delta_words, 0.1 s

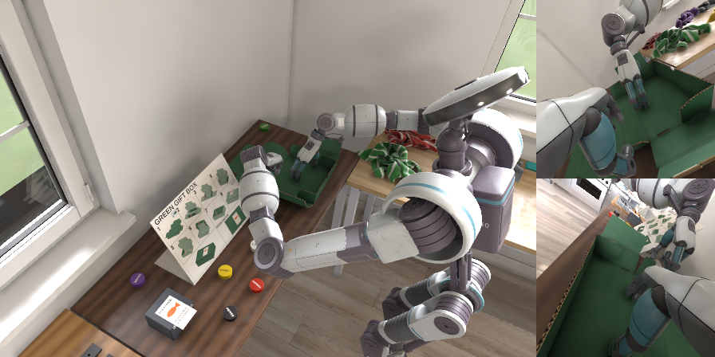R 187 1340 1451, -6 100 4, -73 -1 -69, 96, tips 21 -1 153, 29 114 154, 6 116 154. L 39 1285 1350, 5 100 8, -45 10 -89, 32, tips 22 -23 137, 23 -96 141, 8 -55 93. Base. Camera 1361, 1 69 72, 100 -1 0

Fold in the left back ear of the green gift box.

R right 1 down 18 away 1 tipright 1 close 2t500503501i501501500m500500500 L right 14 down 2 away 30 tipnear 1 tipleft 1 close 1t501499501i500501499m500501500 B500500500
